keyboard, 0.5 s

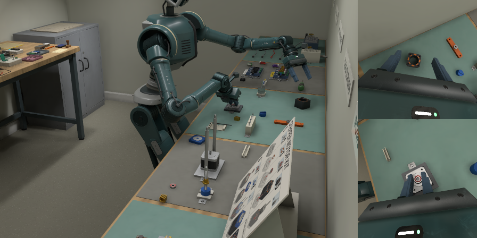R 268 680 1778, 39 74 55, 82 -1 -57, 21. L 606 566 1817, 34 73 -59, -86 0 -50, 80. Base. Camera 714, 0 40 92, 100 0 0

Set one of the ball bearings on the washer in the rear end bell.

R> z15
